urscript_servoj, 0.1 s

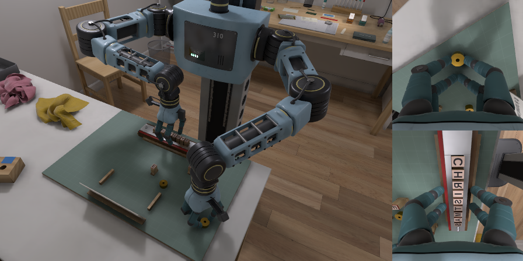R joints 92 22 -99 113 88 -82 -89, 362 -11 52, 0 -1 -100, -100 0 0, 45, tips 19 -31 131, 19 31 131, -19 31 131, -19 -31 131. L joints 90 34 -104 70 -85 78 6, 573 215 24, 0 0 -100, 86 -51 0, 17, tips 19 17 130, 19 -17 130, -19 -5 126, -19 6 126. Torso joints 626. Base. Camera 915 352 659, -67 -32 -66, -46 89 4
servoj([1.6029, 0.3792, -1.7291, 1.9668, 1.5365, -1.4305, -1.5486]) # right
rq_move(151) # right
set_thumb([0.019, -0.031, 0.131]) # right
set_index([0.019, 0.031, 0.131]) # right
set_middle([-0.019, 0.031, 0.131]) # right
set_ring([-0.019, -0.031, 0.131]) # right
servoj([1.5781, 0.5886, -1.8084, 1.2276, -1.4900, 1.3532, 0.1002]) # left
rq_move(216) # left
set_thumb([0.019, 0.017, 0.130]) # left
set_index([0.019, -0.017, 0.130]) # left
set_middle([-0.019, -0.005, 0.126]) # left
set_ring([-0.019, 0.006, 0.126]) # left
set_torso([0.626])
set_base([0.000, 0.000, 0.0000])

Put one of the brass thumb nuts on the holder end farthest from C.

servoj([1.6360, 0.3827, -1.6847, 1.9570, 1.5896, -1.4722, -1.4961]) # right
set_thumb([0.019, -0.029, 0.131]) # right
set_index([0.019, 0.029, 0.131]) # right
set_middle([-0.019, 0.029, 0.131]) # right
set_ring([-0.019, -0.029, 0.131]) # right
servoj([1.5961, 0.5943, -1.8013, 1.2378, -1.4834, 1.3738, 0.0987]) # left
rq_move(249) # left
set_thumb([0.019, 0.003, 0.125]) # left
set_index([0.019, 0.004, 0.122]) # left
set_middle([-0.019, 0.004, 0.123]) # left
set_ring([-0.019, -0.004, 0.123]) # left
set_base([0.000, 0.000, -0.0001])
